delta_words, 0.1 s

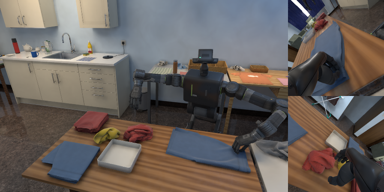R -51 630 1201, 3 100 9, -30 9 -95, 60, tips 15 9 125, 21 84 125, 4 84 126, -12 85 122, -28 87 109. L 584 823 937, 0 100 0, 95 0 -31, 3, tips 16 -41 121, 20 -58 124, 4 -60 124, -12 -59 122, -27 -61 109. Base. Camera 843, -1 42 91, 100 2 0

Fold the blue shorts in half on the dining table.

R right 0 close 1t500500500i500500500m500500500r500499500 L right 4 away 15 tipaway 0 open 7t499506502i500498501m500500500r500502500l500502500 B500500500
